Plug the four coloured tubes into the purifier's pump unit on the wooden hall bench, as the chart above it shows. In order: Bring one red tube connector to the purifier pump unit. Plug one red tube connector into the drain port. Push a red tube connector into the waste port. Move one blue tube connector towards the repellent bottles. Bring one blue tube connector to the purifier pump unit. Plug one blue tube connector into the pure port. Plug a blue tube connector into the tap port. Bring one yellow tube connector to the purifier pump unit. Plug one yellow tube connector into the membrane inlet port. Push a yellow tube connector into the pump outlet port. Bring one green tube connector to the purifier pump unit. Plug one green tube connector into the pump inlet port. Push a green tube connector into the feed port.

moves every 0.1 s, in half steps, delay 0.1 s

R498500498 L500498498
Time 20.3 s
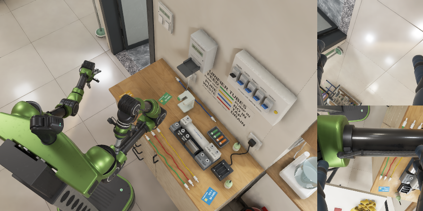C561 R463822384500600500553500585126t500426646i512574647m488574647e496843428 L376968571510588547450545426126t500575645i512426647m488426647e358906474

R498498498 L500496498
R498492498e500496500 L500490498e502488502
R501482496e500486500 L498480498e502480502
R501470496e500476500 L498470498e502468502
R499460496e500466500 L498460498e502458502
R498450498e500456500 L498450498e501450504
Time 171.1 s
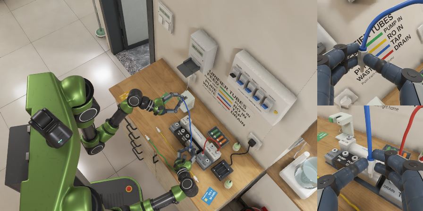C561 R542869389538531587592486464006t500489644i512511647m488512646e458861301 L530823435597497522519564425005t500499637i512477648m488477648e413863397

Rt500524487i500477489m500479490
Rt500521490i500480491m500481492
hold
Ri500479490
hold
hold
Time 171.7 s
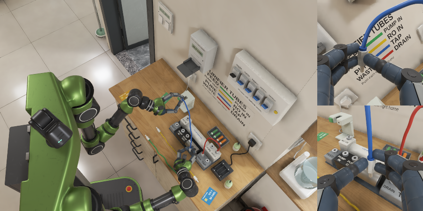C561 R542869389538531587592486464006t500489644i512511647m488512647e458861301 L530823435597497522519564425005t500499637i512477648m488477648e413863397

hold
R501494496500500498500 L499504494498500500500
R520470485498502488500 L508532471492502503500
R544440470495504475500 L516564442483502508500
R564418458495504465500 L523588418476504511500
R571408453493506461500 L527600409474504511500
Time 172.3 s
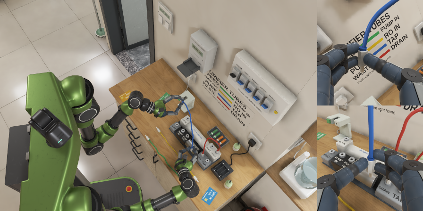C561 R546864386541530586591479464006t500489644i512511647m488512647e461860301 L532829430598501522517560422005t500499637i512477648m488477648e409862395

R575404452493506459500 L527602407474506511500t500491496i500518494m500517494
R573404451492506458500 L527604405474506513500
R575404450492506458500 L525604406474506513500t500489494i500521493m500519493
R575404452492506458500 L527604405472506512500t500486491i500522492m500521492
R575404452493506459500 L527604407472506512500t500485491
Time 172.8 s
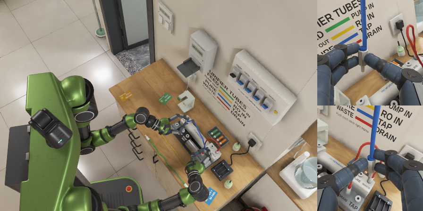C561 R562845377551521583580453462006t500489644i512511647m488512647e471857302 L538850412598512518510546412006t500500638i512477648m488477648e402861397

R575404452493508459500 L527604405472506512500
R575404450493508459500 L527604405472506512500
R571408453493506461500 L524598410474504511500
R551432465494504471500 L517572436483504508500
L507540463489502505500
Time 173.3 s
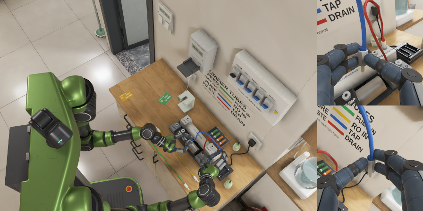C561 R577827367559509580562431462006t500489644i512511647m488512647e482852301 L544871394597522512505529404005t500500638i512477648m488477648e403861401

hold
Lt500490495i500518494m500516495
L498500500t500492496i500516495m500514496
hold
Lt500491495
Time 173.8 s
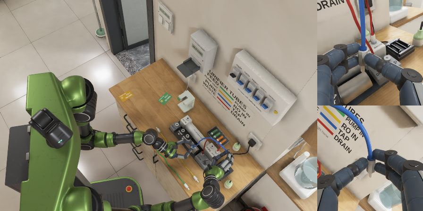C561 R579823366560507580558428463006t500489644i512511647m488512647e483851301 L545874390597524510504526404006t500500638i512477648m488477648e404862402

hold
Lt500495498i500508498m500507498
Lt500501500i500501500m500501500
Lt500502500i500499500m500499500
Lt500502500i500497500m500497500
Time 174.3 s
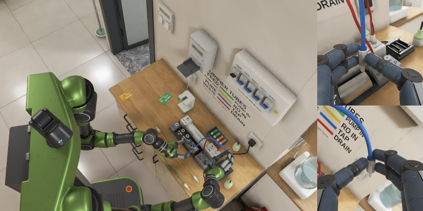C561 R579824366560507580558428462006t500489644i512511647m488512647e483851301 L545874391597524510504526404009t500502639i512476648m488476648e404862402

Lt500503500i500496500m500496500
Lt500513503i500494499m500493499
Lt500517505i500498499m500498499
Lt500517505i500502499m500502499
Lt500512504i500504499
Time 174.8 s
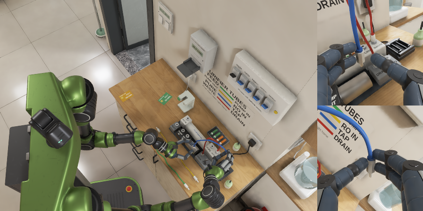C561 R579824366560507580558428462006t500489644i512511647m488513647e483851301 L545874391596524510504526404027t500515642i512471648m488471648e404862402

Lt500507502m500503499
Lt500504501
hold
Lt500502500
hold
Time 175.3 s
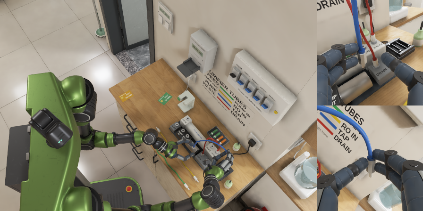C561 R579824366560507580558428462006t500489644i512511647m488513647e483851301 L545874391596524510504526404034t500526645i512474647m488475647e404862402

L480494497
L450486495
L428480494494500501500
L420476495486500500500
L426478496476498499500
L434480499470496500500
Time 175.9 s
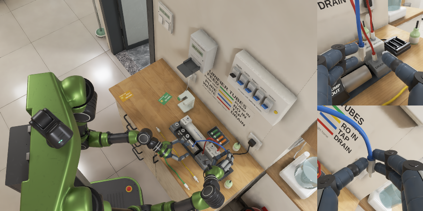C561 R579823366560507580558428462006t500489644i512511647m488513647e483851301 L534872390596525509504522403034t500526645i512474647m488475647e392859401

L450484499472496500500
L468488500
hold
L494496501
hold
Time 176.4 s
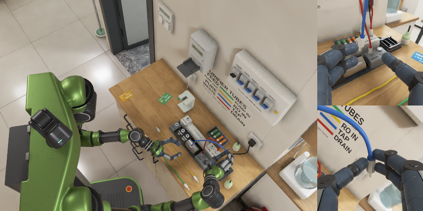C561 R579824366560507580558428462006t500489644i512511647m488513647e483851301 L527869390596527507505508400034t500526645i512474647m488475647e386856401

hold
hold
hold
hold
hold
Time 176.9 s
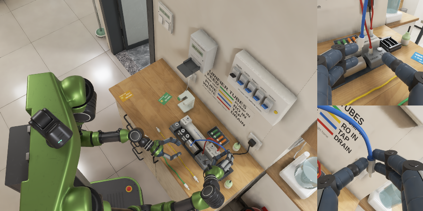C561 R579824366560507580558428462006t500489644i512511647m488513647e483851301 L527869390596526507505508400034t500526645i512474647m488475647e386856400

hold
hold
hold
hold
hold
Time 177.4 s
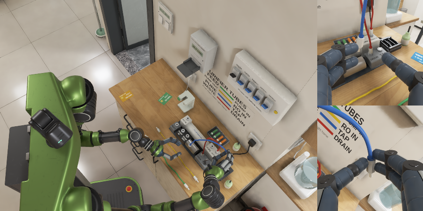C561 R579824366560507580558428462006t500489644i512511647m488513647e483851301 L527869390596526507505508400034t500526645i512474647m488475647e386856401

hold
hold
hold
hold
hold
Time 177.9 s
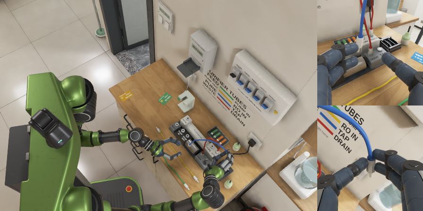C561 R579824366560507580558428462006t500489644i512511647m488513647e483851301 L527869390596526507505508400034t500526645i512474647m488475647e386856401

hold
hold
hold
hold
hold
hold
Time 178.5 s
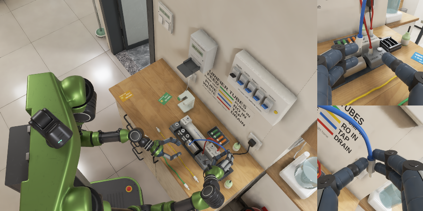C561 R579824366560507580558428462006t500489644i512511647m488513647e483851301 L527869390596526507505508400034t500526645i512474647m488475647e386856401

L515502520509502495500
L535506541519502493500
L550508551523502491500
L554510548521502493500
L552508533
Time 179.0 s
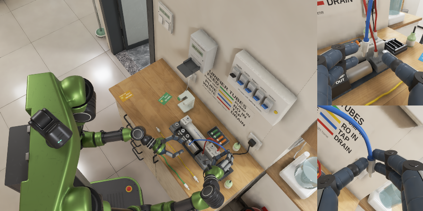C561 R579824366560507580558428462006t500489644i512511647m488513647e483851301 L532870395597522509505517402034t500526645i512474647m488475647e393859398

L548506521
L533504509
hold
L504500501
hold
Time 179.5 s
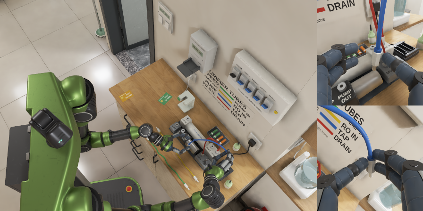C561 R579824366560507580558428462006t500489644i512511647m488513647e483851301 L540871399597520509505521402034t500526645i512474647m488475647e399861398

hold
hold
hold
L498500502
hold
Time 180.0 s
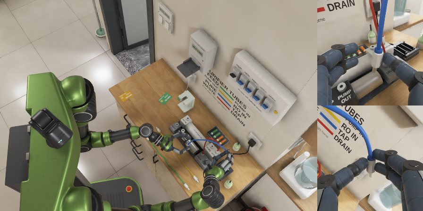C561 R579824366560507580558428462006t500489644i512511647m488513647e483851301 L540871399597520509505521402034t500526645i512474647m488475647e399861398

hold
L498500500
hold
hold
hold
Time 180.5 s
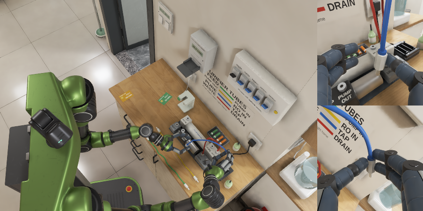C561 R579824366560507580558428462006t500489644i512511647m488513647e483851301 L540872399597520509505521402034t500526645i512474647m488475647e399861398

hold
hold
hold
hold
hold
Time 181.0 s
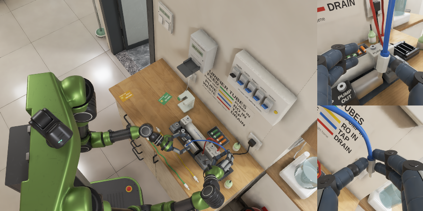C561 R579824366560507580558428462006t500489644i512511647m488513647e483851301 L540872399597520509505521402034t500526645i512474647m488475647e399861398

hold
L489494488502500502500
L481490479501500506500
L474486470503500510500
L472484470503500510500
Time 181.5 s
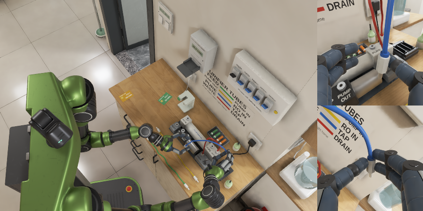C561 R579824366560507580558428462006t500489644i512511647m488513647e483851301 L539871397597522509504521402034t500526645i512474647m488475647e397860399

L479488477501500508500
hold
hold
hold
hold
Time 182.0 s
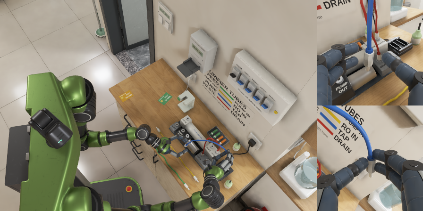C561 R579824366560507580558428462006t500489644i512511647m488513647e483851301 L536869394596527509503522403034t500526645i512474647m488475647e396860400

hold
hold
hold
hold
hold
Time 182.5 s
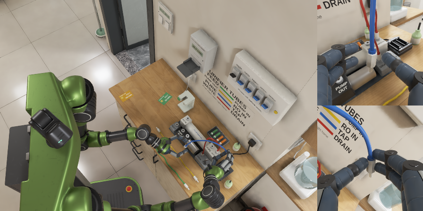C561 R579824366560507580558428462006t500489644i512511647m488513647e483851301 L536869394596527509503522403034t500526645i512474647m488475647e396860400

hold
hold
L497496495t500497500i500505500m500504500
L495494491t500496500m500505500
L495494489t500496500i500505500m500505500
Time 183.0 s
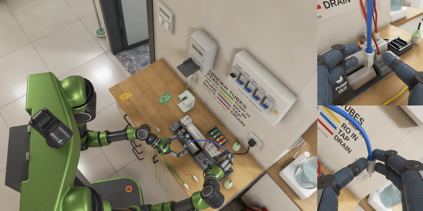C561 R579824366560507580558428462006t500489644i512511647m488513647e483851301 L536869394596527509503522403031t500525645i512476647m488476647e395860400

L495496493t500496500i500505500m500505500
Lt500496500i500505500m500505500
Lt500496500i500505500m500505500
Lt500496500i500505500m500505500
Lt500496500i500505500m500505500
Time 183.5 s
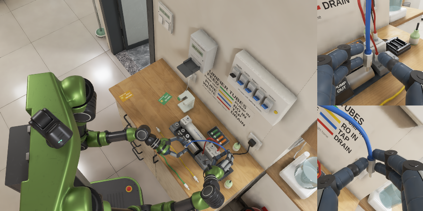C561 R579824366560507580558428462006t500489644i512511647m488513647e483851301 L535869393596527509503522403018t500519645i512483647m488484647e395860400

Lt500496500i500505500m500505500
Lt500496500i500506500m500505500
Lt500496500i500506500m500505500
Lt500496501i500506500m500505500
Lt500496501i500506500m500505500
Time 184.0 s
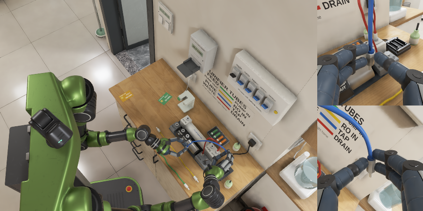C561 R579824366560507580558428462006t500489644i512511647m488513647e483851301 L535869393596527509503522403005t500513645i512491647m488490647e395860400

Lt500495500m500505500
Lt500494500i500505500m500505500
Lt500494500i500505500m500506500
Lt500495500
Lt500498499i500499499m500500499
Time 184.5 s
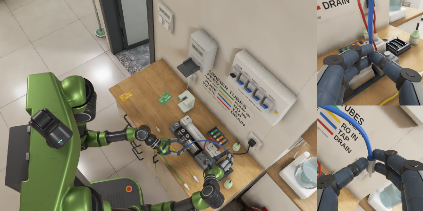C561 R579824366560507580558428462006t500489644i512511647m488513647e483851301 L535869393596527509503522403000t500507646i512497648m488497647e395860400

Lt500500499i500497499m500497499
Lt500507499i500491499m500491499
Lt500514500i500485500m500485500
Lt500516500i500484500m500484500
hold
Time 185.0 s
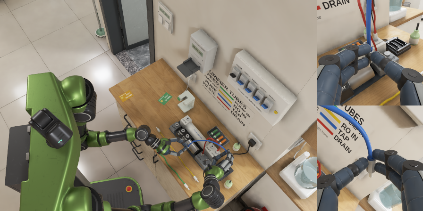C561 R579824366560507580558428462006t500489644i512511647m488513647e483851301 L535869393596527509503522403010t500515646i512487647m488487647e395860400

hold
hold
hold
hold
hold
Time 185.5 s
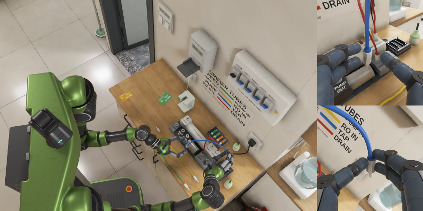C561 R579824366560507580558428462006t500489644i512511647m488513647e483851301 L535869393596527509503522403028t500523646i512478647m488478647e395860400

hold
hold
hold
hold
hold
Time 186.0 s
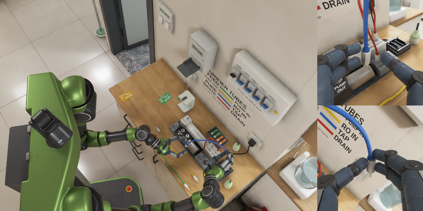C561 R579824366560507580558428462006t500489644i512511647m488513647e483851301 L535869393596527509503522403028t500523646i512478647m488478647e395860400

hold
L507502507t500496500i500504500m500503500
L513504512t500494500i500506500m500505500
L513504512
Lt500494500i500506500m500505500
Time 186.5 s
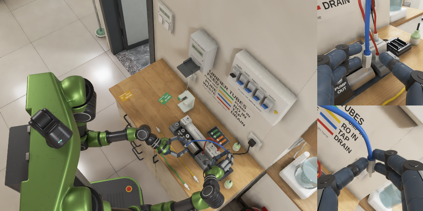C561 R579824366560507580558428462006t500489644i512511647m488513647e483851301 L536869394596527509503522403020t500519646i512482647m488481647e397860400

Lt500494500i500506500m500505500
L500498502t500494500i500506500m500505500
Lt500494500i500506500m500505500
Lt500494498i500505498m500504499
Lt500482491i500514493m500514494
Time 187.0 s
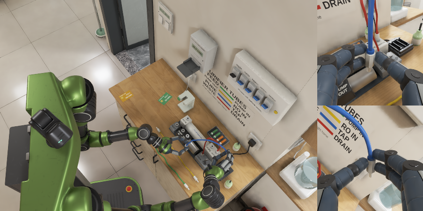C561 R579823366560507580558428462006t500489644i512511647m488513647e483851301 L537870394596527509503522403010t500514647i512487648m488486647e397860400

Lt500471482i500523487m500522488
Lt500469480i500526486m500525487
Lm500526487
Lt500484490i500516492m500516492
Lm500514493
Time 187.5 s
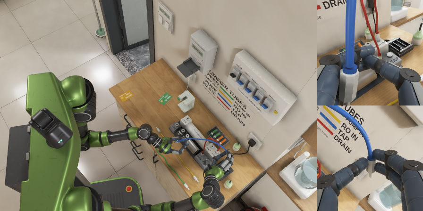C561 R579824366560507580558428462006t500489644i512511647m488513647e483851301 L537870394596527509503522403000t500497637i512499642m488497642e397860400

Lt500491495i500510495m500509496
Lt500506503i500496501m500496501
Lt500521507i500483504m500484504
Lt500524507i500480504m500482504
hold
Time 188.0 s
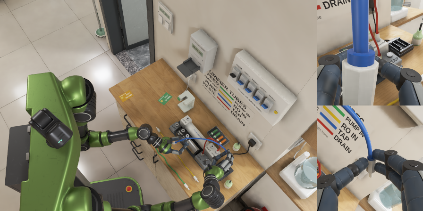C561 R579824366560507580558428462006t500489644i512511647m488513647e483851301 L537870394596527509503522403000t500508642i512491645m488490645e397860400

Li500491501
hold
Lm500498500
hold
hold
